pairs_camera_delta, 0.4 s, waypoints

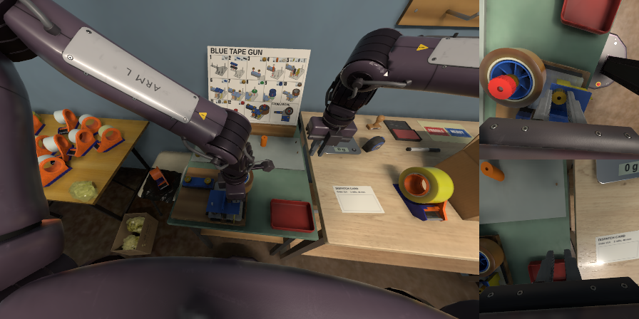R 248 -25 515, 0 60 80, 100 8 -6, 16. L -13 113 512, 0 61 80, 7 79 -60, 24. Base. Head 6 53. Camera 1438, 0 -60 -80

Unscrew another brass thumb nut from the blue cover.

R: position x=+0 y=+0 z=+0 | L: position x=+0 y=+0 z=+0 rotation rx=-0.1 ry=-33.3 rz=-43.8 grip=-10 | base forward=+0 left=+0 turn_left=+0.0 | head pan=+0.1 tilt=+0.0
